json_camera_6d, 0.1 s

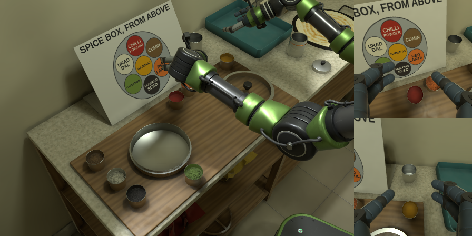R 205 -348 1312, -54 -3 84, 65 -65 40, 62, tips 0 -40 145, 12 39 146, -12 39 146. L 0 -186 1174, -39 -15 91, 91 -21 35, 62, tips 0 40 145, 12 -39 146, -12 -39 146. Camera 990, -1 -65 -76
{"right": {"position": [0.205, -0.348, 1.312], "rotation": [-0.537, -0.757, -0.373, 0.646, -0.653, 0.395], "gripper": 0.062, "thumb": [0.000, -0.040, 0.145], "index": [0.012, 0.039, 0.146], "middle": [-0.012, 0.039, 0.146]}, "left": {"position": [0.000, -0.186, 1.174], "rotation": [-0.143, -0.966, -0.216, 0.911, -0.214, 0.352], "gripper": 0.062, "thumb": [0.000, 0.040, 0.145], "index": [0.012, -0.039, 0.146], "middle": [-0.012, -0.039, 0.146]}}

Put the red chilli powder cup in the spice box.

{"right": {"position": [0.205, -0.331, 1.330], "rotation": [-0.536, -0.757, -0.373, 0.646, -0.653, 0.395], "gripper": 0.063, "thumb": [0.000, -0.041, 0.145], "index": [0.012, 0.039, 0.146], "middle": [-0.012, 0.039, 0.146]}, "left": {"position": [0.000, -0.169, 1.192], "rotation": [-0.144, -0.966, -0.216, 0.911, -0.214, 0.352], "gripper": 0.062, "thumb": [0.000, 0.040, 0.145], "index": [0.012, -0.039, 0.146], "middle": [-0.012, -0.039, 0.146]}}
